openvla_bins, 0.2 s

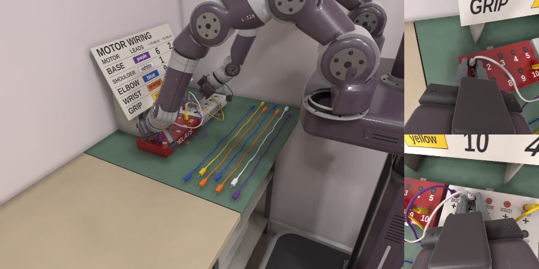R -41 -137 1183, -69 54 49, 18 -53 83, 22. L -186 -1 974, -39 28 88, 82 -34 47, 21. Base. Camera 565, -4 -85 -53

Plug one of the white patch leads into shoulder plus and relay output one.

128 128 128 128 128 128 59 128 128 128 128 128 128 68 128 128 128
